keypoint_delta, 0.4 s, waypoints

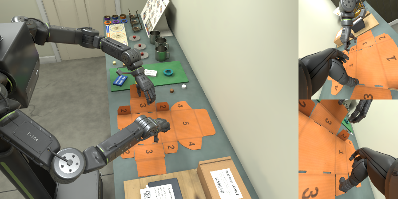R 38 825 644, 21 98 2, 43 -11 90, 38, tips 13 4 96, 13 73 96, 5 36 62, -8 33 56, -18 33 50. L -35 757 801, 4 100 -5, -60 6 80, 63, tips 13 -3 105, 17 -80 106, 3 -78 105, -10 -78 102, -22 -76 91. Base. Camera 889, -1 69 72, 100 2 0

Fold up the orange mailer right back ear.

R518503479525495509519491492t500506494i500494495m500500500r500500500l500500500 L502567470501498499492502507t500498500i500505500m500505500r500504500l499500500 B500500500
